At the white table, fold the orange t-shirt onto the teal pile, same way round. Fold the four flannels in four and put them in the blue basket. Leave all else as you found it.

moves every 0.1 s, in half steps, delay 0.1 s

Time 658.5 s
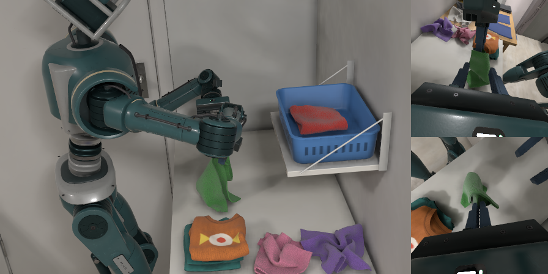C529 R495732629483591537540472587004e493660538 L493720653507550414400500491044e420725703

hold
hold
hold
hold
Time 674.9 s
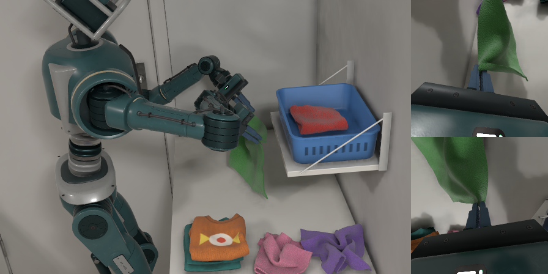C529 R527711627570569520566428519004e496657543 L526711677564561454431572499004e428717717

R516482495 L516482499501498492500
R506494499
hold
hold
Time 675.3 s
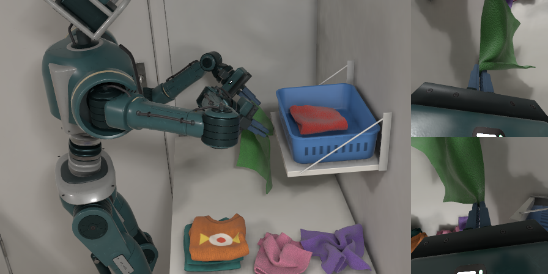C529 R529709626572566519563425519004e496656542 L528708676567559455433574498004e430716717

hold
hold
hold
hold
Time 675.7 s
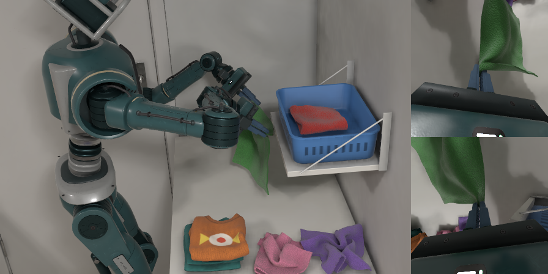C529 R529709626572566519563425519004e496657542 L528708676567559455433574498004e430716717

hold
hold
hold
R486500495e500490500 L486500497500500502500
